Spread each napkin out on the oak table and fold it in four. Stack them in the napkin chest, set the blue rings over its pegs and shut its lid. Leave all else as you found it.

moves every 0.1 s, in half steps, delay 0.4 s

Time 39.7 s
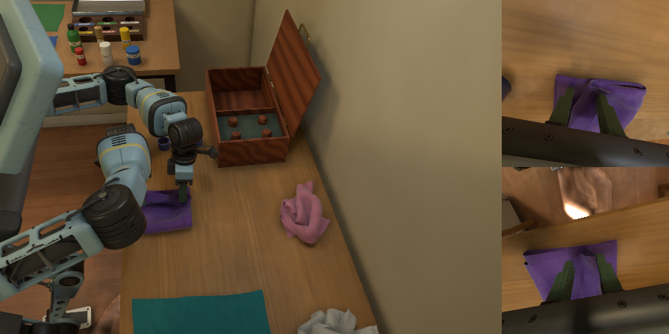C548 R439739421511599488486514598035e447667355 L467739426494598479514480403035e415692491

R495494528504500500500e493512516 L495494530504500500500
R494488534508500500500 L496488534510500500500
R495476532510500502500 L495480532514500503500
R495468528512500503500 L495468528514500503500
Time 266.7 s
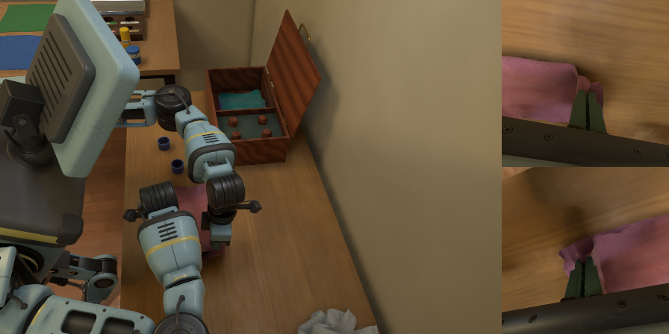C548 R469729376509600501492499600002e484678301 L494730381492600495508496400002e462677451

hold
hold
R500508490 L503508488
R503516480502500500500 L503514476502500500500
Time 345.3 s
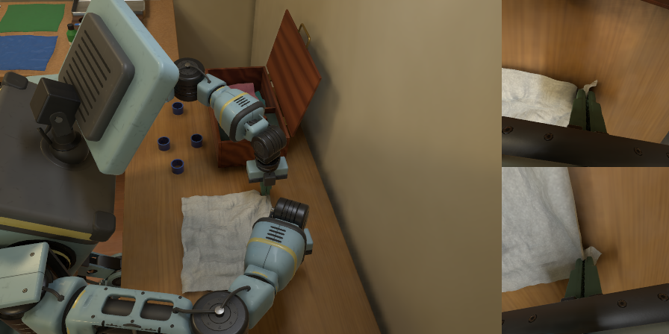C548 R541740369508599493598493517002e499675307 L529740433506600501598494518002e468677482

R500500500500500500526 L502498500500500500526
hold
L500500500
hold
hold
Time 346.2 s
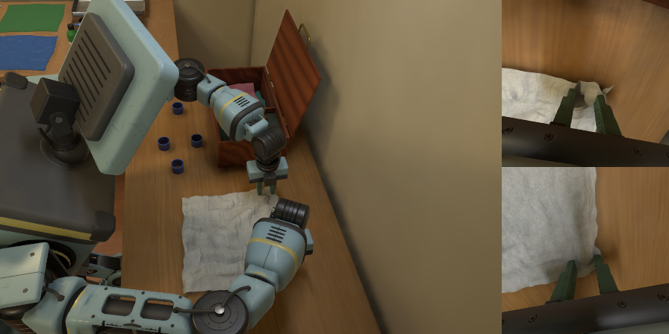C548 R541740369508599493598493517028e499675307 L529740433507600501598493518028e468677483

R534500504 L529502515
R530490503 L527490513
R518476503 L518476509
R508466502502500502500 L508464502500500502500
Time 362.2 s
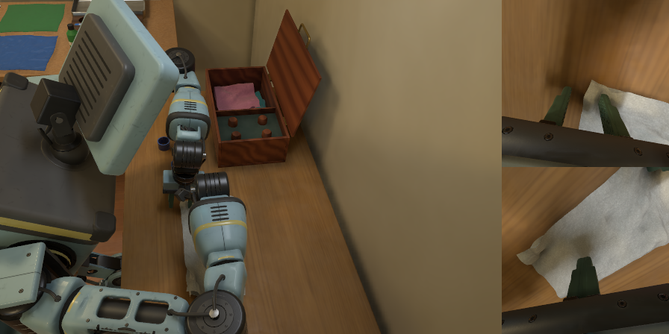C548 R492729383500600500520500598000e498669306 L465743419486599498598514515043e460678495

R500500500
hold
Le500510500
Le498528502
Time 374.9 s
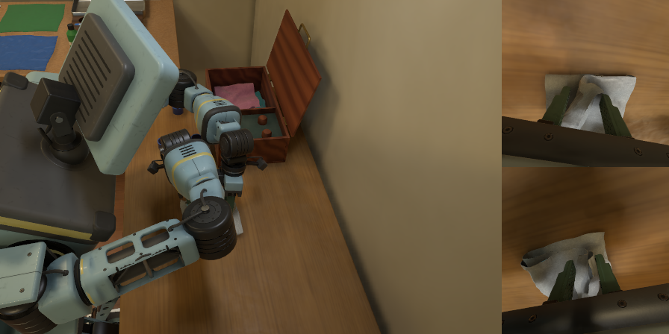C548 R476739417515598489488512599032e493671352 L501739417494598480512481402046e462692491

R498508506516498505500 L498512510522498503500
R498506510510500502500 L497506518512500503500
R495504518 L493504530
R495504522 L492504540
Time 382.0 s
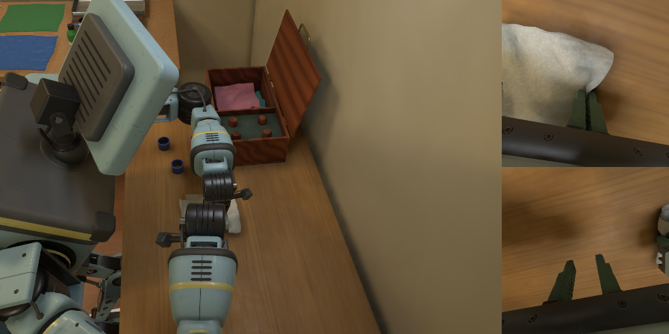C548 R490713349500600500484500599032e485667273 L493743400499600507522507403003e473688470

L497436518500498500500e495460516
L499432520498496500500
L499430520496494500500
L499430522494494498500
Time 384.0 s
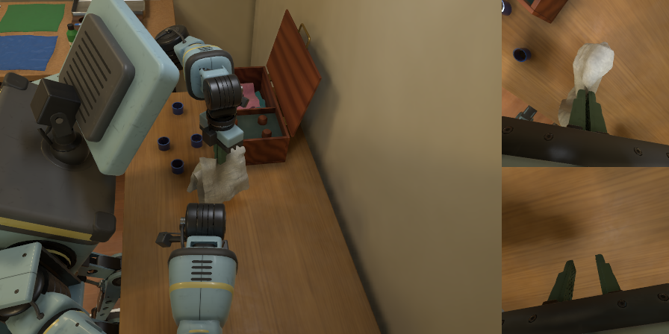C548 R490713349500600500484500599032e485667273 L495691422500600500572500431003e460654488

L507476522500470500500
L505478522500470500500
L505478522500470500500
L505480522500470500500e486484507
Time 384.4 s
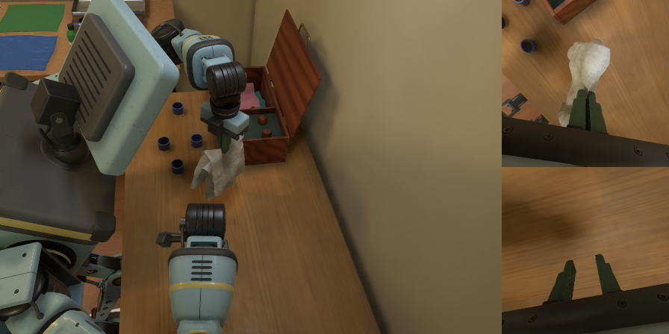C548 R490713349500600500484500599032e485667273 L497685427500600500587500450003e457651490

L505480522502470500500
L505480522502470500500
L505482522500470500500
L505482524500470500500
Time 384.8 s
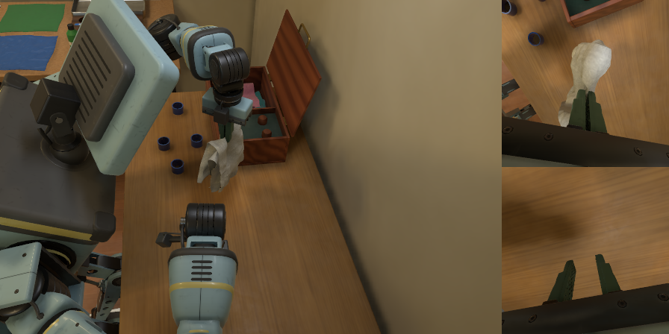C548 R490713349500600500484500599032e485667273 L498681431500600500595500469003e455648491

L505482524500470500500
L505484520500472500500
L503488518500476500500
L503490516500480500500
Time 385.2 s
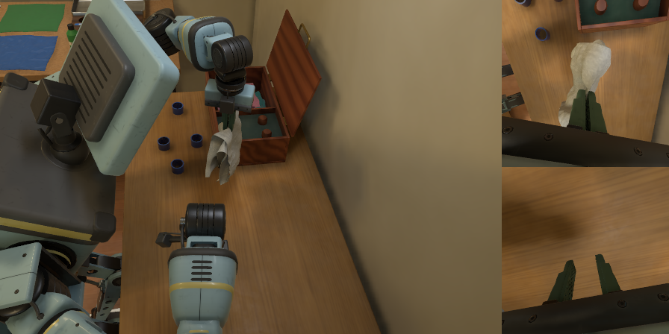C548 R491713349500600500484500599032e485667273 L499677436500600500600500492003e452646493

L501494512500486500500e492492504
L502496506
L500498502500498500500
hold
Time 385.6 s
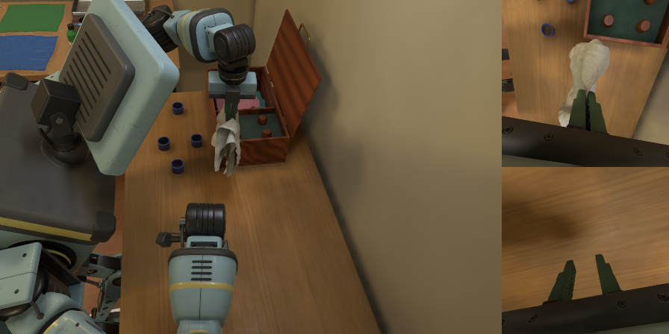C548 R491713349500600500484500599032e485667273 L500673441500600500599500513003e451645494

hold
hold
hold
hold
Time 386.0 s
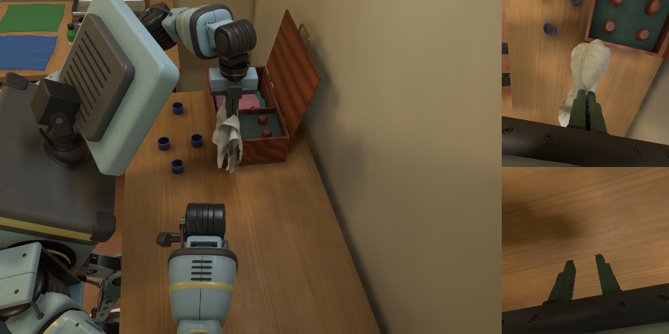C548 R491713349500600500484500599032e485667273 L500673442500600500599500516003e450644494

hold
hold
B499503500
B498507500
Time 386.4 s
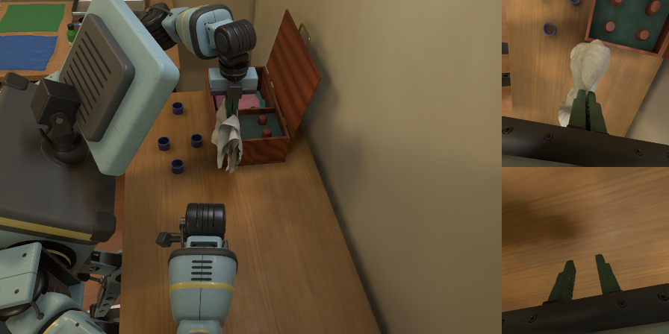C548 R491713349500600500484500599032e485667273 L500673442500600500599500516003e450644494

B497512500
B496517500
B495522500
B494526500
B493529501
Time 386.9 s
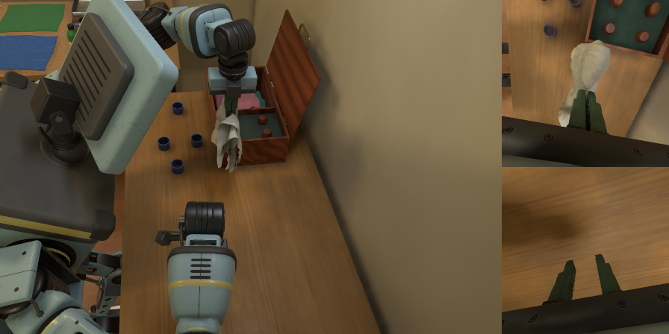C548 R489713351500600500484500599032e484667276 L498673444500600500599500516003e449644497

B492532501
B491534500
B491535500
B491536500
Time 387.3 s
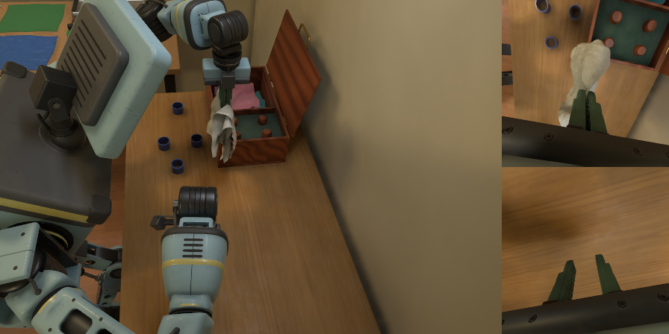C548 R484713364500600500484500599032e479667286 L493673457500600500599500516003e444644508

B491536501
B492534501
B492532500
B493530500
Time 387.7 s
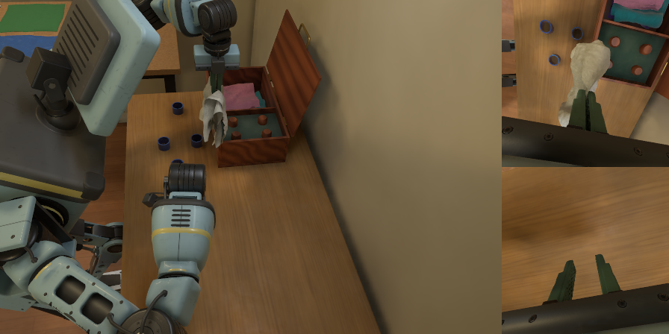C548 R478713377500600500484500599032e472667301 L487673470500600500599500516003e437644522

L500500498 B493527500
B494524500
B495519500
B497514500
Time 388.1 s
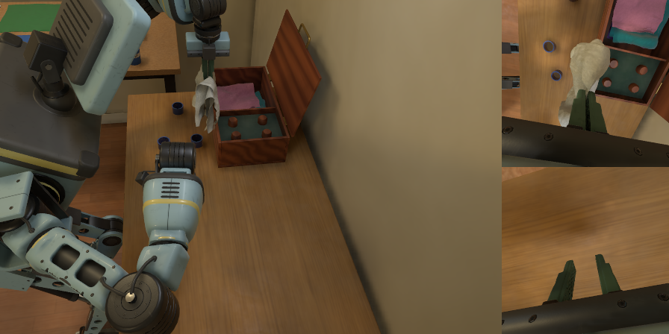C548 R472713391500600500484500599032e467667315 L481673484500600500599500517003e431644536

B498509500
B499504500
hold
hold
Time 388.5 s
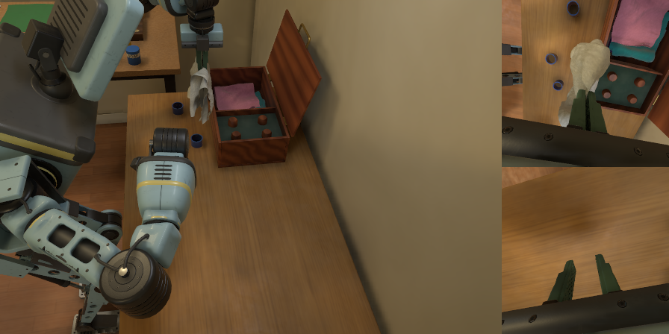C548 R468713400500600500484500599032e463667323 L477673493500600500599500517003e427644544

hold
hold
hold
hold
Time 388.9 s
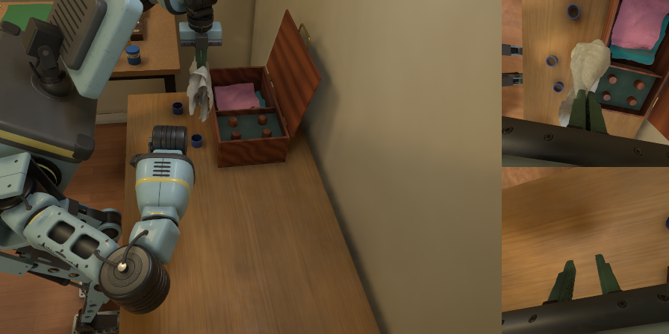C548 R468713400500600500484500599032e462667324 L477673493500600500599500517003e427644545

hold
hold
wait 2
L506498504500492500500
L514498511500484500500
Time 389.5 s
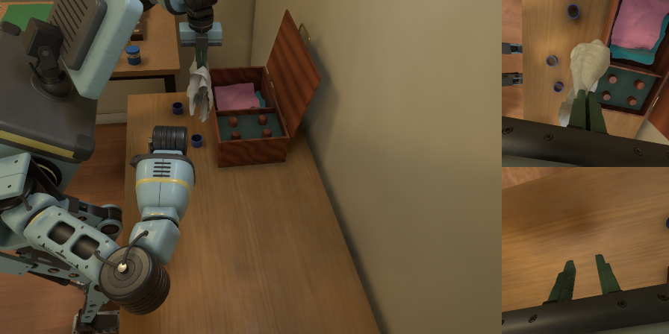C548 R468713400500600500484500599032e462667324 L477673493500600500599500517003e427644545

L519498515500478500500
L523498517500472500500
L525498519500470500500
L525498521502470500500
L525498521502468500500
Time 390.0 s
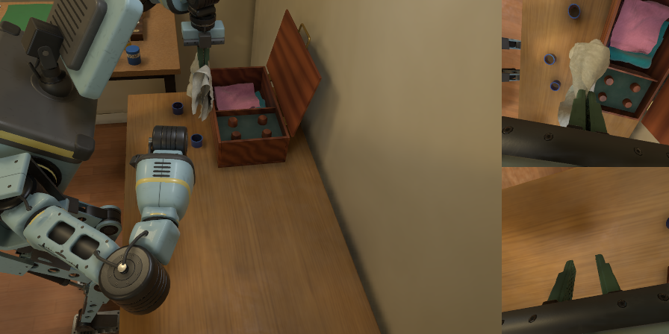C548 R468713400500600500484500599032e462667324 L479673495500600500596500527003e427644545

L525498519500468498500
L525498521500468498500e500492494
L525498521500468500500
L525498521500468500500
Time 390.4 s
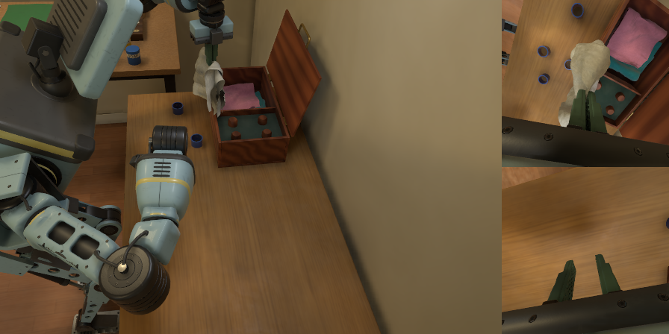C548 R468713400500600500484500599032e462667324 L485672500500600500587500549003e428644543

L525500521502468500500
L525500521502468500500
L523500519500468498500
L523502521500468498500
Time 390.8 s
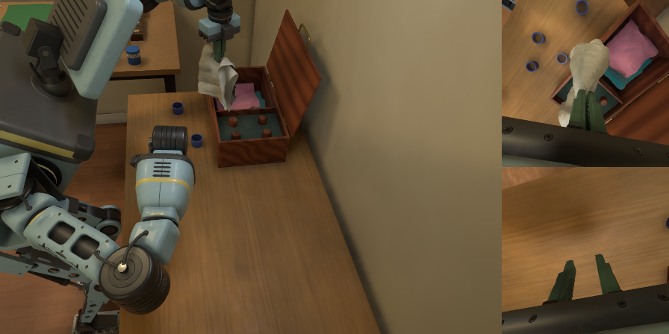C548 R468713400500600500484500599032e462667324 L491672505500600500570500571003e429643542

L523502521500468500500
L523502521500468500500
L523502519500470500500e507494486
L523504521500468500500
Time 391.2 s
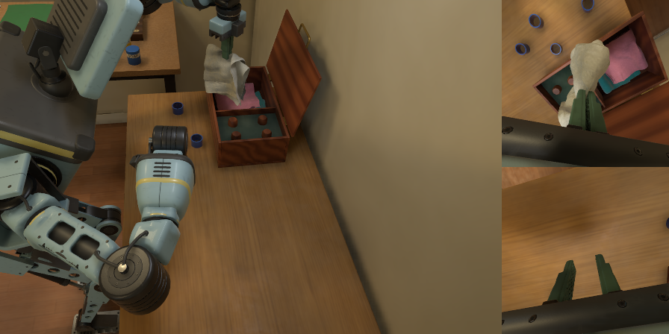C548 R468713400500600500484500599032e462667324 L496672509500600500553500585003e430643540

L523504521502468500500
L521506521502468500500
L521506521500468498500
L521506521500468498500
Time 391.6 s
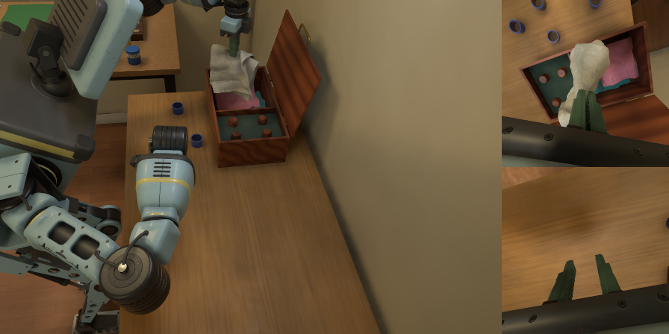C548 R468713400500600500484500599032e462667324 L501673514500600500528500596003e432643537

L521508519500470500500
L521508519500472500500
L517506517500474500500
L513504513500478500500
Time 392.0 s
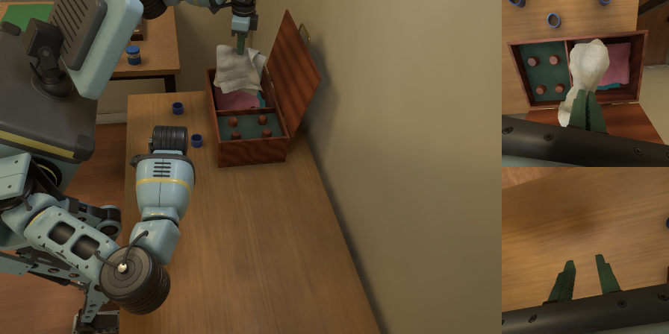C548 R468713400500600500484500599032e462667324 L506674518500600500507500600003e435644534

L510504510500484500500
hold
hold
L500500500
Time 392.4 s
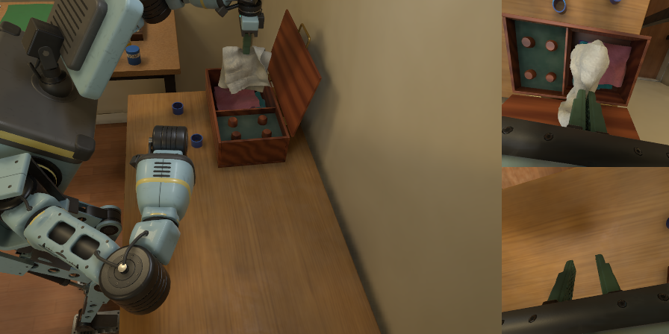C548 R468713400500600500484500599032e462667324 L509675522500600500487500599003e437646531

hold
hold
hold
hold
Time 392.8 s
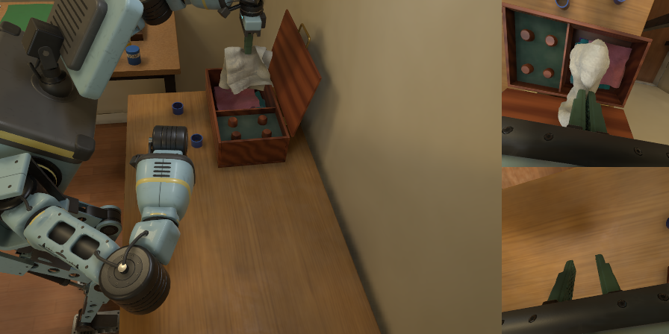C548 R468713400500600500484500599032e462667324 L510676522500600500484500599003e438646531

hold
hold
hold
hold
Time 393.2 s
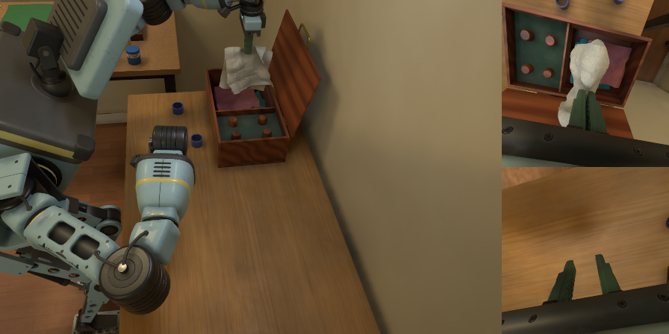C548 R468713400500600500484500599032e462667324 L510676522500600500484500599003e438646531

hold
hold
hold
hold
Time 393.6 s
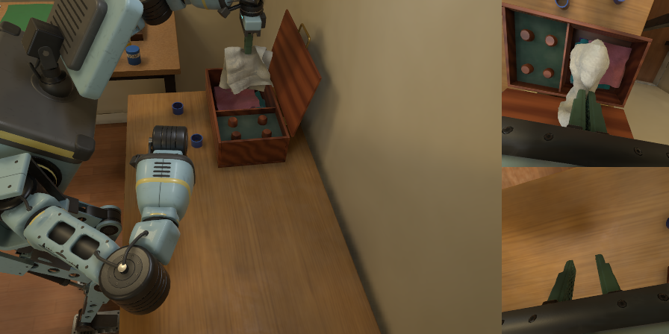C548 R468713400500600500484500599032e462667324 L510676522500600500484500599003e438646531

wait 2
L498510500
L496522500
L496534500500498500500e491506522
L496538500
L496540498
L496544496
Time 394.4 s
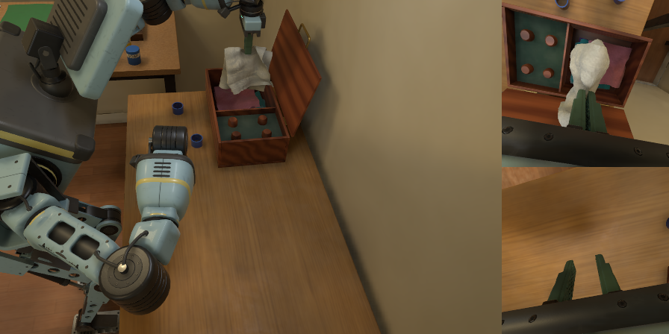C548 R468713400500600500484500599032e462667324 L510677522500600500484500599003e437647533

L500546490
L503544486
L503544488
L500544494502500500500
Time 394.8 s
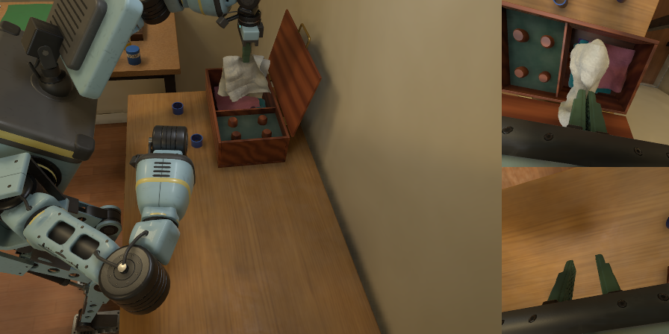C548 R468713400500600500484500599032e462667324 L509686522500600500483500599003e436650537

L500544500
L500544504504500500500e502512506
L497542512506500502500e498508506
L495540520508500502500
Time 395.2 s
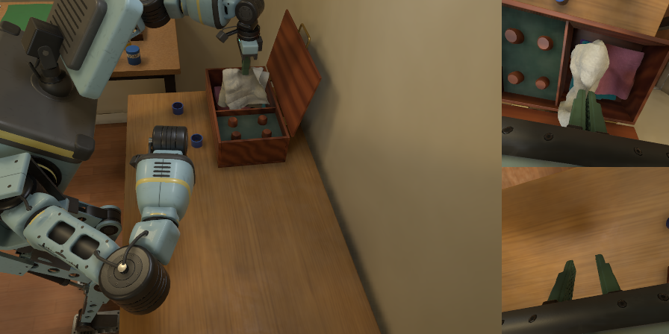C548 R468713400500600500484500599032e462667324 L509697520500600501483499599003e436654540

L495538528508500500500
L495538532508500500500
L495536532508500500500
L495536532508500502500
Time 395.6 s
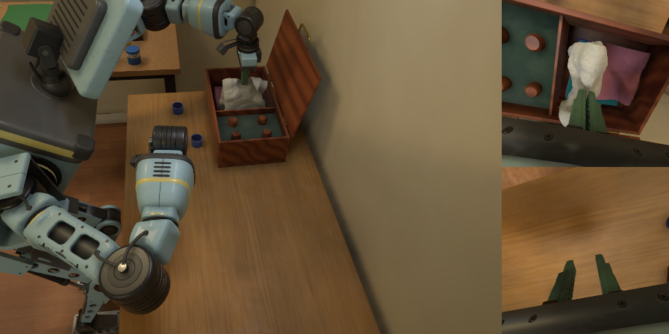C548 R468713400500600500484500599032e462667324 L509706522499600505483495598003e436657541

L494532534508500502500
L494530534508500500500
L494530534508500500500
L492530536508500502500
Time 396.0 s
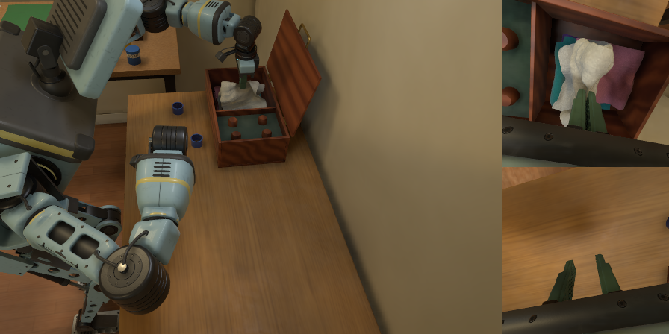C548 R468713400500600500484500599032e462667324 L508714528499599510483490598003e435661544

L492530538508500502500e494504508
L494528538508500500500
L494524534508500500500
L495522530506500500500
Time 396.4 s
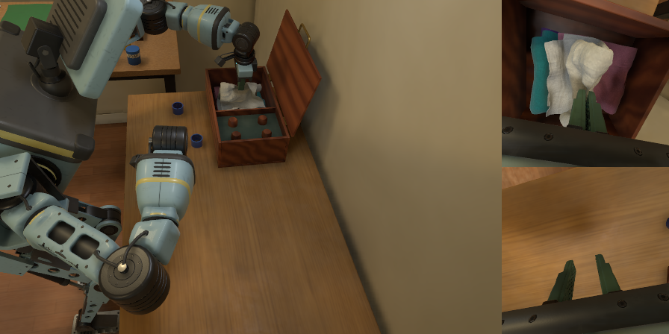C548 R468713400500600500484500599032e462667324 L506722537497598517484483597003e434664547

L497518524504500500500
L497512518504500500500
L498506510
hold
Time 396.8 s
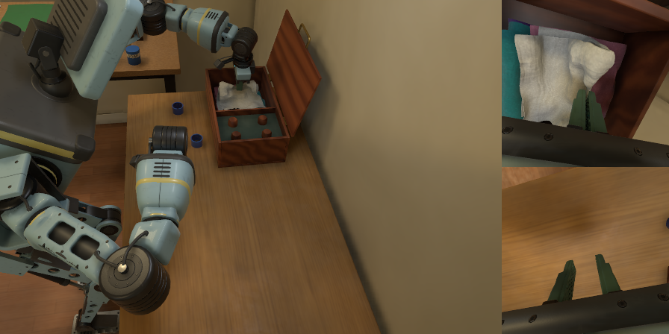C548 R468713400500600500484500599032e462667324 L505727544496597522484478596003e433665548

hold
hold
hold
hold
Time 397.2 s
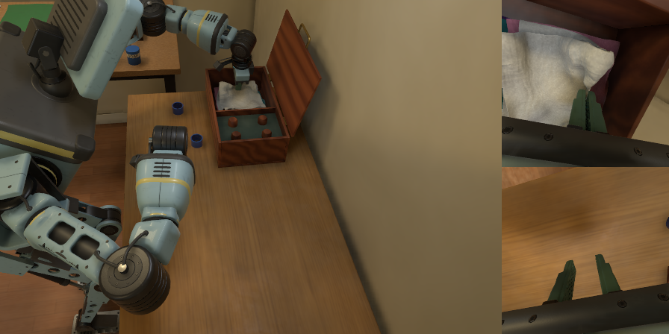C548 R468713400500600500484500599032e462667324 L505729547496597524484476596003e432666549

hold
L502500498
hold
hold
hold
L498500500500500500525
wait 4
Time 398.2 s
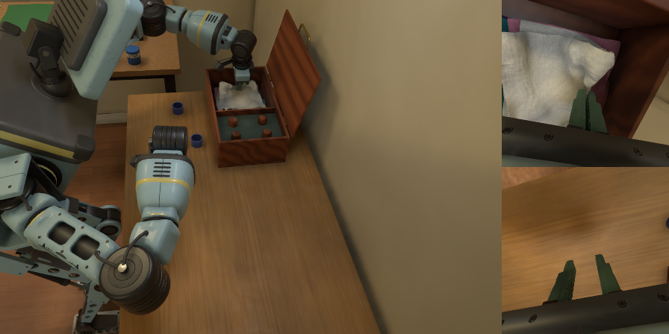C548 R468713400500600500484500599032e462667324 L505729547496597524484476596003e432666549

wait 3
L500498506
L499492514
L497476514498500500500
L500458504494500500500
